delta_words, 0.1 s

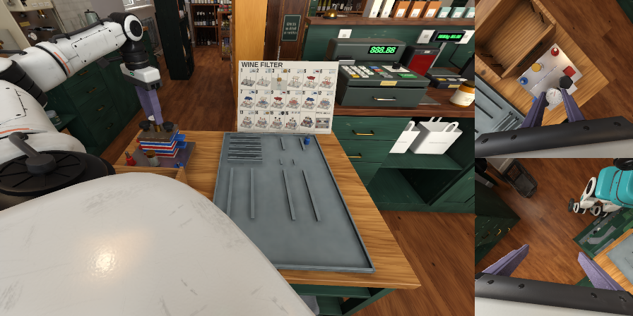R 482 87 -254, 0 100 0, -59 0 81, 128. L -282 339 592, 0 100 0, -79 0 62, 41. Base. Head 54 41. Camera 506, 0 66 75, 100 0 0

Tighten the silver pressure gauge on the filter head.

R right 0 L left 1 cw 26 close 39 B500500500
